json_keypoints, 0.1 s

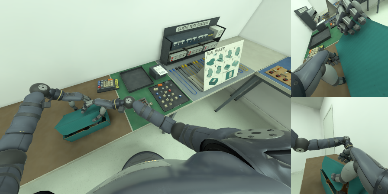R 419 214 947, -31 83 -47, 56 56 61, 54, tips 19 11 125, 21 80 125, 4 80 125, -13 81 122, -28 83 109. L 537 292 864, -17 -3 -99, -27 96 1, 51, tips 15 -13 125, 20 -80 126, 4 -80 125, -13 -81 122, -27 -83 109. Base. Head -15 54. Camera 121 -19 1427, 57 -15 -81, -26 -97 0
{"right": {"points": [456.6, 114.1, 1003.2, 398.7, 193.1, 924.6, 440.0, 234.0, 969.8], "thumb": [18.6, 11.3, 124.7], "index": [20.8, 79.8, 125.4], "middle": [3.9, 80.1, 125.5], "ring": [-12.9, 80.7, 121.9], "little": [-27.9, 83.2, 109.2]}, "left": {"points": [556.7, 296.4, 982.2, 527.2, 326.7, 864.4, 546.3, 257.9, 863.5], "thumb": [14.8, -13.4, 124.7], "index": [20.2, -79.5, 125.6], "middle": [4.0, -80.1, 125.0], "ring": [-12.6, -80.6, 121.6], "little": [-27.3, -83.0, 109.1]}, "base": [0.0, 0.0, 0.000], "head": [-0.261, 0.943]}

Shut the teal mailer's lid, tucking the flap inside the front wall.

{"right": {"points": [462.1, 115.1, 987.4, 406.5, 195.6, 909.5, 445.8, 234.5, 953.8], "thumb": [11.1, 14.3, 124.2], "index": [20.6, 79.3, 125.4], "middle": [3.9, 80.2, 125.5], "ring": [-13.0, 80.7, 121.9]}, "left": {"points": [556.3, 296.1, 981.8, 526.7, 326.1, 864.0, 545.7, 257.3, 863.3], "thumb": [15.3, -12.9, 124.9], "index": [21.3, -79.9, 125.6], "middle": [4.0, -80.2, 125.0], "ring": [-12.5, -80.8, 121.6], "little": [-27.4, -83.1, 109.1]}, "base": [-0.1, 0.0, 0.000]}
